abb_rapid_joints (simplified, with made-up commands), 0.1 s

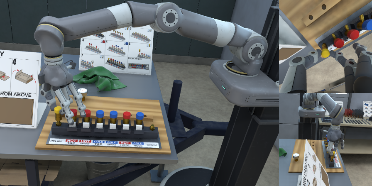R joints -3 69 16 35 -40 94 -155, 809 113 133, -4 4 -100, -75 66 6, 22, tips 0 -24 176, 30 94 176, 0 21 178, -30 94 176. Torso joints 837. Camera 699 988 707, -18 -85 -49, -98 15 10
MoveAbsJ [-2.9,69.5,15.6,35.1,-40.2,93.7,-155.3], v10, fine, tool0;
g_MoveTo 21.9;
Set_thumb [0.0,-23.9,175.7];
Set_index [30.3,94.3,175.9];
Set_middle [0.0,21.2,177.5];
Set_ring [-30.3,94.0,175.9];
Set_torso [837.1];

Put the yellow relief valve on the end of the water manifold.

MoveAbsJ [-3.0,69.9,15.5,34.3,-40.3,94.1,-155.6], v40, fine, tool0;
g_MoveTo 7.2;
Set_thumb [0.0,-13.5,171.9];
Set_index [30.3,94.4,175.8];
Set_middle [0.0,7.3,172.6];
Set_ring [-30.3,94.1,175.9];
